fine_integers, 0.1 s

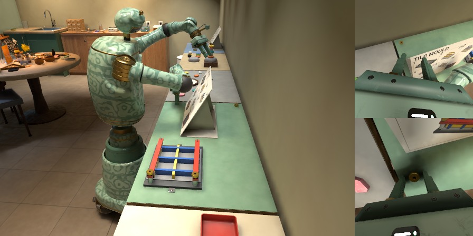R 368 83 21, 0 0 -100, -22 -98 0, 46. L 556 49 332, 47 -43 -77, -67 -74 0, 40. Base. Camera 220 -1408 652, 9 89 -45, 99 -11 -2
36814,8289,2087,-31204,3410,1,4635,55598,4915,33231,25617,-9894,9209,4025,0,0,0

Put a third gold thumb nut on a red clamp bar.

36797,8218,1339,-31178,3412,-17,4635,55591,4912,33246,25615,-9896,9210,4025,4,-1,1
